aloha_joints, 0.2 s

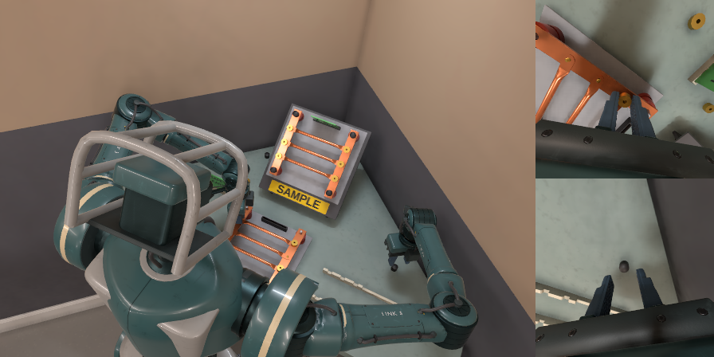R joints 77 60 -96 84 -95 72 -11, 488 -383 59, 1 0 -100, 59 -81 0, 36. L joints 95 26 -119 108 85 -62 -164, 396 90 65, 1 -1 -100, 91 41 0, 19. Torso joints 483. Base. Camera -228 -315 1178, 56 28 -78, 47 -88 2
[1.654, 0.461, -2.084, 1.882, 1.486, -1.088, -2.867, 0.17, 1.347, 1.046, -1.668, 1.468, -1.658, 1.259, -0.185, 0.33, 0.483, 0.000, 0.000, 0.000]

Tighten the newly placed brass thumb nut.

[1.653, 0.461, -2.083, 1.882, 1.486, -1.088, -2.859, 0.31, 1.347, 1.046, -1.668, 1.468, -1.658, 1.258, -0.185, 0.33, 0.483, 0.000, 0.000, 0.000]
